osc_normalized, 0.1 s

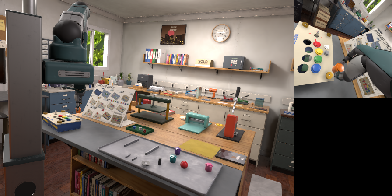R 229 423 141, 0 0 -100, 40 92 0, 17, tips 16 24 125, 16 66 125, 7 45 63. Base. Camera -138 -836 452, 58 80 -16, 82 -57 9

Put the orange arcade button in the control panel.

[-0.115, 0.097, 0.005, -0.002, 0.006, 0.073, 0.97, 0.000, 0.000, 0.000, 0.000, 0.000, 0.000, 0.000, 0.000, 0.000, 0.000, 0.000, 0.000]
